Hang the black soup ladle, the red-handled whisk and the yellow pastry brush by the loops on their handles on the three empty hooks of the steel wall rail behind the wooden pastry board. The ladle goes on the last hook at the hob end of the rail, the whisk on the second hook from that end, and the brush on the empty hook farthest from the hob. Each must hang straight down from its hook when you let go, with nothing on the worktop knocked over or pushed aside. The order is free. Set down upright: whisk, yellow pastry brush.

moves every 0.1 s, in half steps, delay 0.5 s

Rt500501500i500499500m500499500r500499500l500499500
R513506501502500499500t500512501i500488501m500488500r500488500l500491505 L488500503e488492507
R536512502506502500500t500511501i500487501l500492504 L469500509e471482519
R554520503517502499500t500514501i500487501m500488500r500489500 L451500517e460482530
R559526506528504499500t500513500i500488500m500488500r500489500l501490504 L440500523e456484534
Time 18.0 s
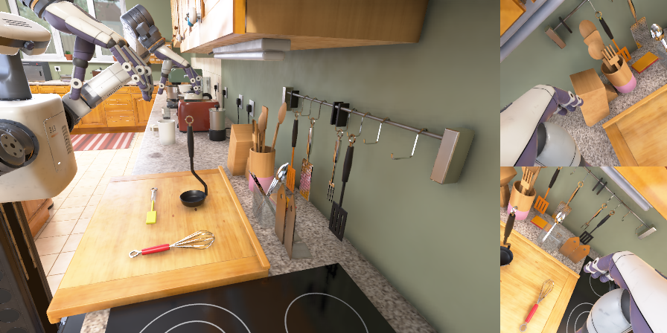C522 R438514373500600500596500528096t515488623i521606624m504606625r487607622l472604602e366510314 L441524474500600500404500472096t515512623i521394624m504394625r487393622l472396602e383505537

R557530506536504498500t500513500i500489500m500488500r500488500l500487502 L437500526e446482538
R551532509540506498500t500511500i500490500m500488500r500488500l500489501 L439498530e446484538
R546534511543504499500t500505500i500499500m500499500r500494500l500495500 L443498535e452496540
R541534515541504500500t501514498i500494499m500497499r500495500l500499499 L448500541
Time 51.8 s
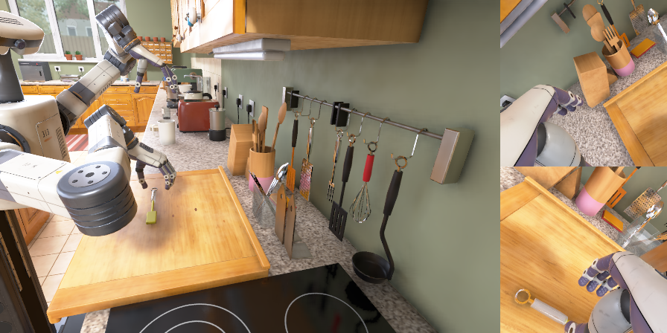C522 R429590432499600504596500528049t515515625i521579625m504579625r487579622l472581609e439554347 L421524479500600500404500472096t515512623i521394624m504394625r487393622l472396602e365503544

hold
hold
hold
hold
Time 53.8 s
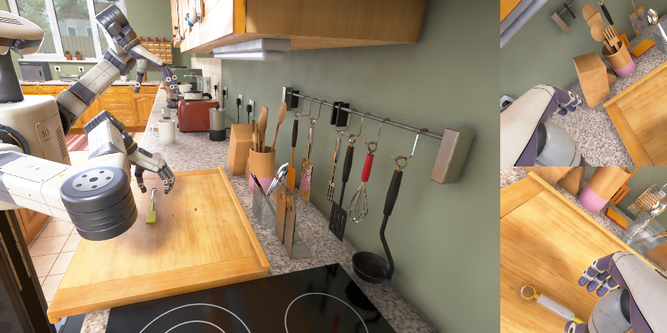C522 R429591431498600504596500528049t515515625i521579625m504579625r487579622l472581609e439555347 L421524479500600500404500472096t515512623i521394624m504394625r487393622l472396602e365503544

R497534499t500505500i500496500m500495500r500495500l500494500
R500522500t500504500i500496500m500495500r500495500l500495500
Rt500505500i500496500m500495500r500495500l500495500
Rt500505500i500496500m500495500r500495500l500495500
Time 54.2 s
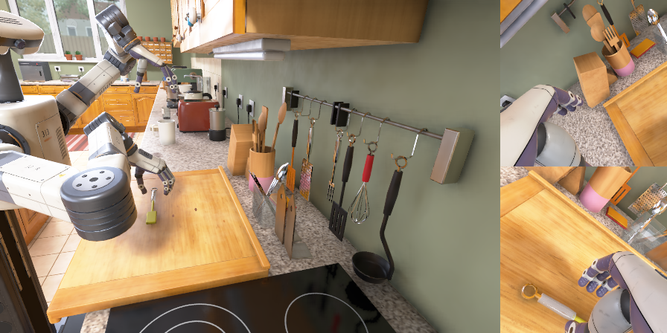C522 R429595431499600504596500528042t515518625i521575625m504575625r487575622l472576609e439556346 L421524479500600500404500472096t515512623i521394624m504394625r487393622l472396602e365503544

Rt500505500i500496500m500495500r500495500l500495500
Rt500505500i500496500m500495500r500495500l500495500
Rt500505500i500496500m500495500r500495500l500495500
Rt500505500i500496500m500495500r500495500l500495500
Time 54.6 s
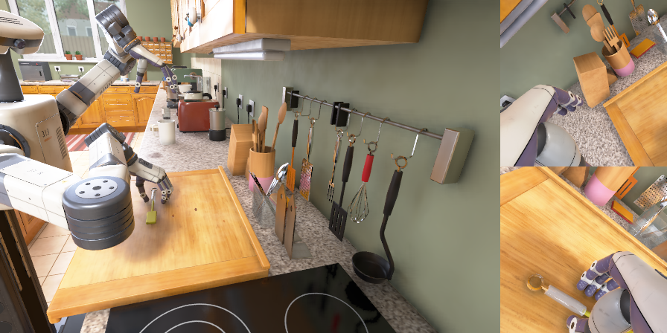C522 R428599431498600504596500528032t515523625i521570625m504570625r487570622l472570609e439560346 L421524479500600500404500472096t515512623i521394624m504394625r487393622l472396602e365503544

Rt500505500i500496500m500495500r500495500l500495500
Rt500506500i500496500m500495500r500495500l500495500
Rt500506500i500496500m500495500r500495500l500495500
Rt500501499i500496500m500500499r500495500l501495500
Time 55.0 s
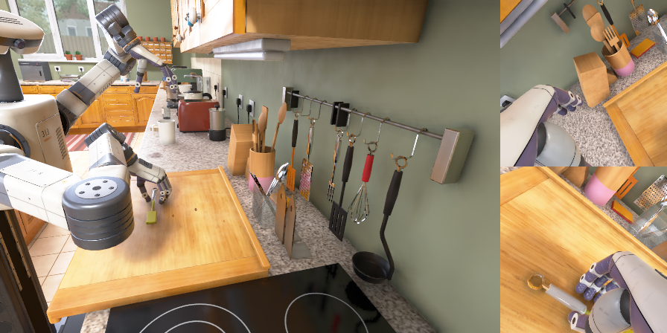C522 R428599431498600504596500528021t515529625i521566625m504563625r487563622l472564609e439560346 L421524479500600500404500472096t515512623i521394624m504394625r487393622l472396602e365503544

Rt500504499i500499500m500499499r500497500l501499500
Rt500511497i500497499m500497499
Rt501518494i499494497m500495498
Rt502521492i499491496m500493497
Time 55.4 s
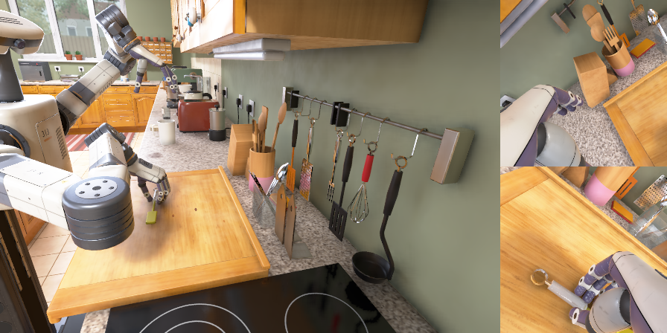C522 R428599431499600504596500528012t515533625i521561625m504559626r487557622l472558609e439559346 L421524479500600500404500472096t515512623i521394624m504394625r487393622l472396602e365503544

Rt502519493
Ri500490497m500492497
Rt501518494
hold
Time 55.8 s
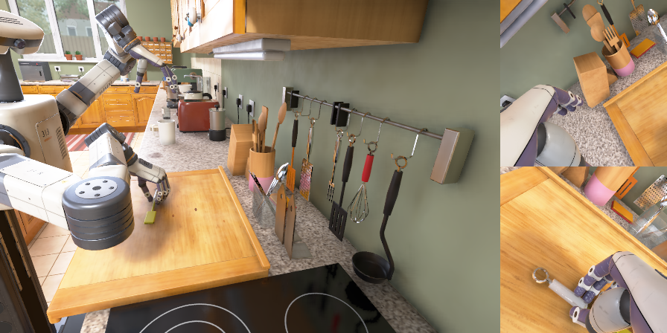C522 R428599431499600504596500528010t515535625i521561625m504560626r487554622l473556609e439559346 L421524479500600500404500472096t515512623i521394624m504394625r487393622l472396602e365503544

R500488500
R502466499
R506438500503504501500e503456501
R513416499503510503500e502426499 Le501502497
R517410499507520506500e500422494
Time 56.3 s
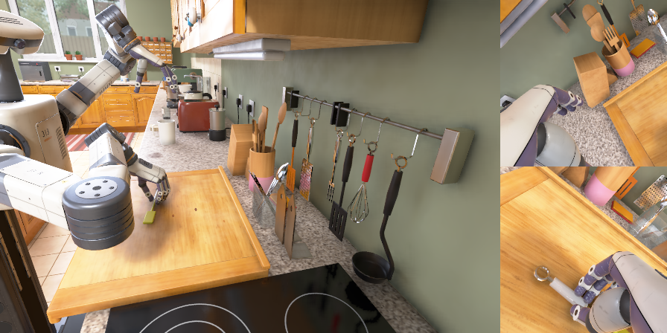C522 R428599431499600504596500528009t516536624i521561625m504559626r487554622l473557609e439559346 L421524479500600500404500472096t515512623i521394624m504394625r487393622l472396602e365503544

R522420500512528508500e493430494
R523434499515534509500e491440493
R527442497514538507500e490440491
R532446498515538505500e488446492
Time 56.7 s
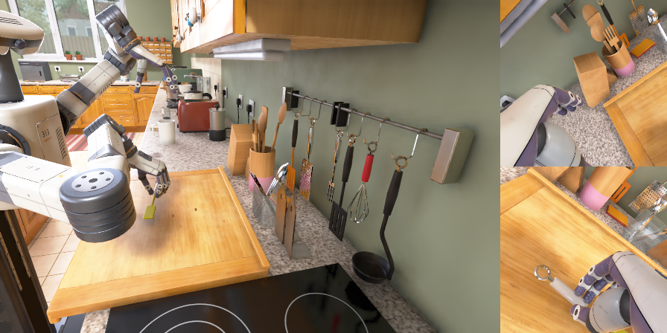C522 R429589431498600506597501525009t516536625i521561625m504560626r487554622l473557609e439552346 L421524479500600500404500472096t515512623i521394624m504394625r487393622l472396602e365503544

R533448497514538503500e494470502
R536452498514538498500
R539456499514536496500
R541458500515536494500
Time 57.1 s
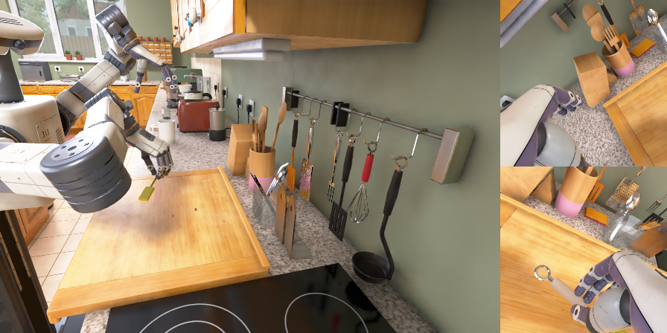C522 R434575431495599516600505503009t516536625i521561625m504560626r487554622l473557609e437538345 L421524479500600500404500472096t515512623i521394624m504394625r487393622l472396602e365503544

R544462501516536491500
R546464502517536489500t500517493i499489496m501491496
R548468501516534487500
R550472501517534484500
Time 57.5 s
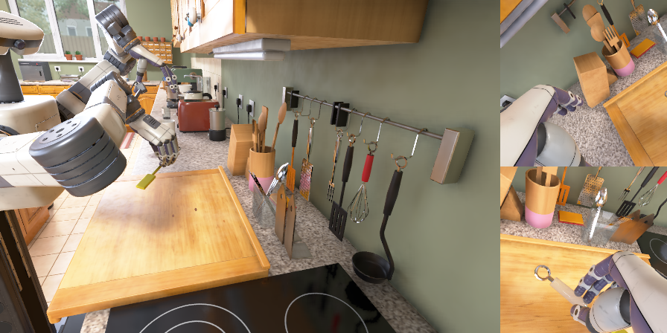C522 R440566431499597525598506481009t516536625i521561625m504560626r487554622l473557609e437534345 L421524479500600500404500472096t515512623i521394624m504394625r487393622l472396602e365503544

R550476501518532481500
R551478502517530480500
R552480504517528478500
R554484503518528475500e503496512
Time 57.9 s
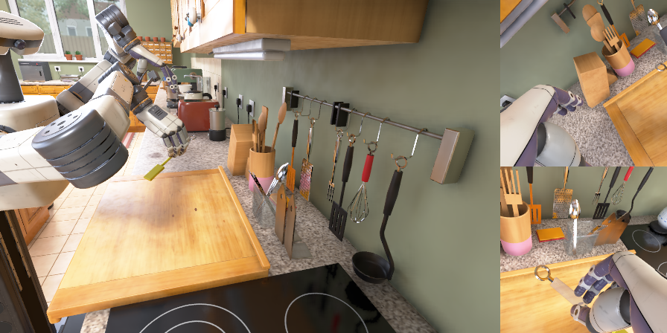C522 R450558432512593535591504458009t515536624i521561625m504560626r487554622l473557609e437532347 L421524479500600500404500472096t515512623i521394624m504394625r487393622l472396602e365503544

R554488503520526474500
R554488505520524474500
R554492505519524473500
R554494505520522470500
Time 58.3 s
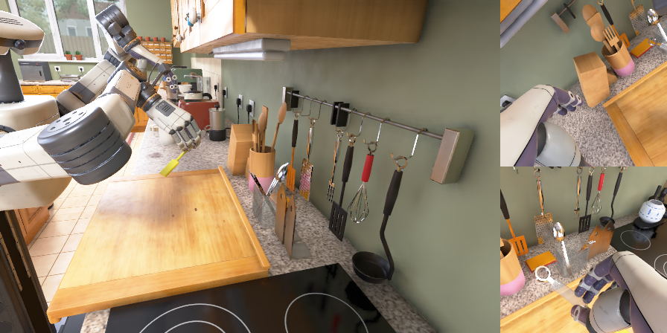C522 R462552432534584541578499438009t515536624i521561625m504560626r487554622l473557609e438531350 L421524479500600500404500472096t515512623i521394624m504394625r487393622l472396602e365503544

R554496505522520469500
R554498505520518470500e507514510
R554498505520516470500e506514515
R553500508521514467500e507516517
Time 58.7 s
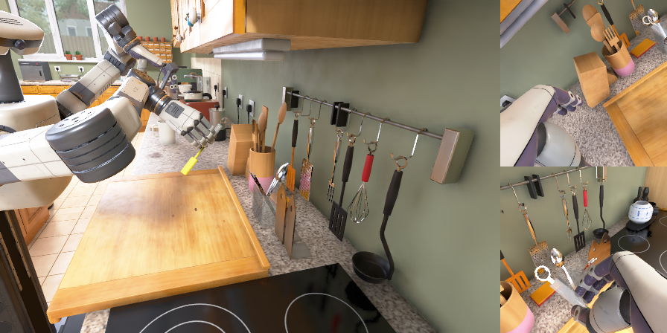C522 R474550433556571543565495425009t515536624i521561625m504560626r487554622l473557609e439532352 L421524479500600500404500472096t515512623i521394624m504394625r487393622l472396602e365503544

R554502510521514467500
R556504509521512467500e510534519
R562504508521512467500e512556519
R574506510518508471500e512574523
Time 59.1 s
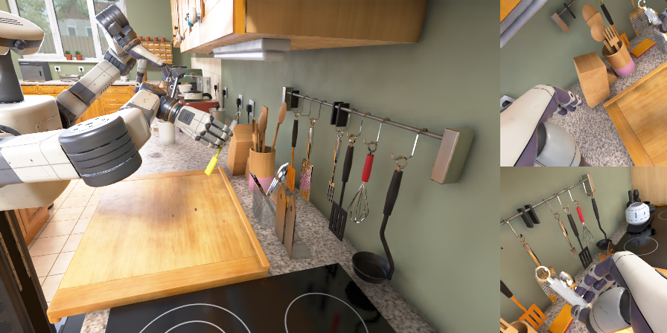C522 R486548434574551544554494416009t515536624i521561625m504560626r487554622l473557609e440535354 L421524479500600500404500472096t515512623i521394624m504394625r487393622l472396602e365503544

R593506515515506474500e511584532 Le501502502
R604508515510504483500t502517494e507582536
R602508516e504574546
R586508514e501560543
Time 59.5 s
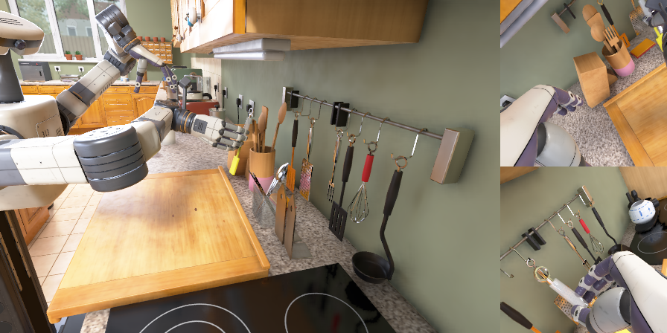C522 R498548436587527542545495411009t515536624i521561625m504560626r487554622l473557609e442542358 L421524479500600500404500472096t515512623i521394624m504394625r487393622l472396602e365503544

R567504511e499546539
R542502506e499524524
Re499514513
hold
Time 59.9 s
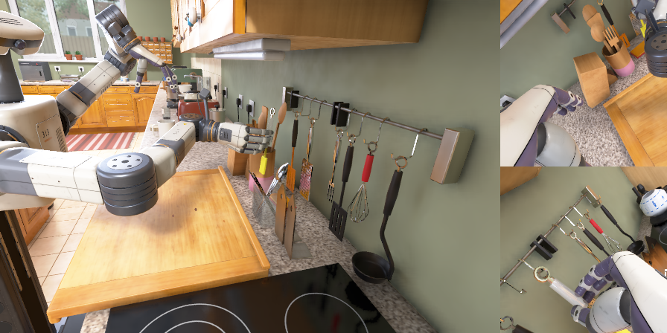C522 R515549439590513541542497409009t515536624i521561625m504559626r487554622l473557609e444555363 L421524479500600500404500472096t515512623i521394624m504394625r487393622l472396602e365503544

hold
R500500500
R503502501
R509504511498502496500
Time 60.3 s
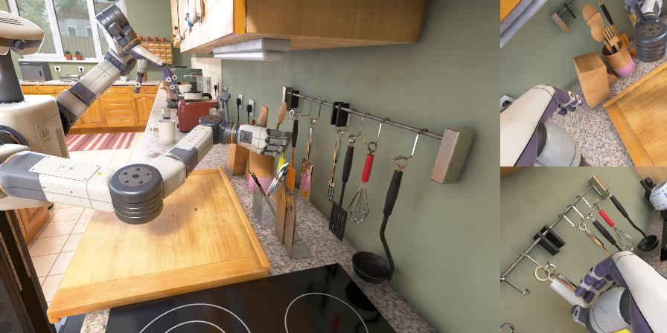C522 R527550441590513541542496409009t515536624i521561625m504559626r487554622l473557609e444564371 L421524479500600500404500472096t515512623i521394624m504394625r487393622l472396602e365503544

R514506522500502494500e500518535
R522508527498504490500e495532545
R527510523498504490500e493534546
R529506516496504491500e494520537
